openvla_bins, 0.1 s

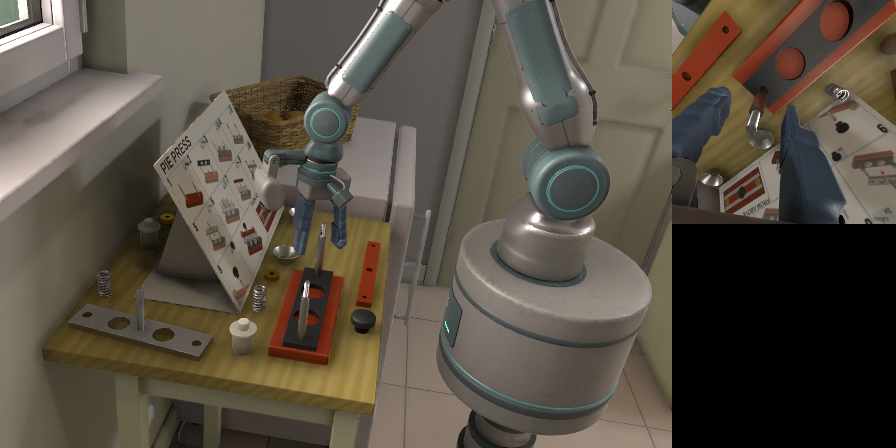R -61 38 1208, -20 88 44, -88 4 -47, 63. Base. Camera 710, 11 -87 -47

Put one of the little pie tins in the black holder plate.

120 124 139 130 106 114 178 128 128 128
